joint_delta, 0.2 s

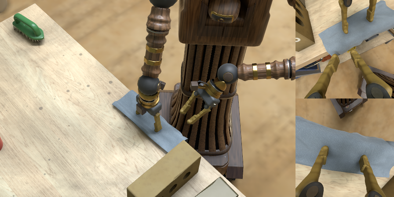R joints 126 -2 -6 101 -165 25 -151, 468 -264 16, 0 0 -100, 71 71 0, 85. L joints 79 14 78 102 -138 -43 50, 459 -123 38, 38 -60 -71, -85 -53 0, 33. Torso joints 456. Camera 1375 -229 1422, -58 -2 -82, -5 100 1

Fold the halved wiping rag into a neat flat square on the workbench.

R475520480441494535485499 L500499500498502501499500
